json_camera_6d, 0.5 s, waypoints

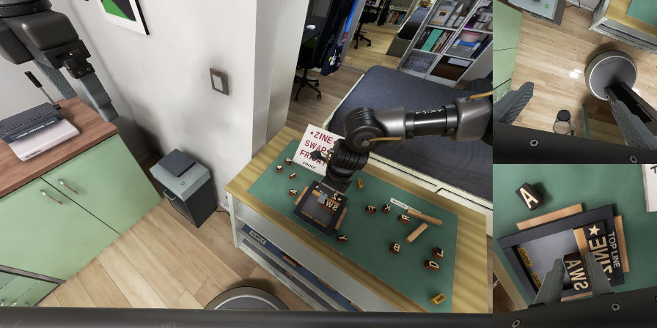R 264 108 660, 0 64 77, 65 -58 49, 30. L -266 -105 322, 0 64 77, 85 41 -33, 110. Camera 630, 0 -64 -77
{"right": {"position": [0.264, 0.108, 0.660], "rotation": [-0.757, -0.504, 0.417, 0.654, -0.581, 0.485], "gripper": 0.030}, "left": {"position": [-0.266, -0.105, 0.322], "rotation": [0.526, -0.656, 0.542, 0.851, 0.406, -0.334], "gripper": 0.110}}

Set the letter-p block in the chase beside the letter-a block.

{"right": {"position": [0.212, 0.017, 0.704], "rotation": [0.044, -0.793, 0.607, 0.998, 0.013, -0.056], "gripper": 0.037}, "left": {"position": [-0.267, -0.104, 0.322], "rotation": [0.525, -0.656, 0.542, 0.851, 0.405, -0.334], "gripper": 0.110}}
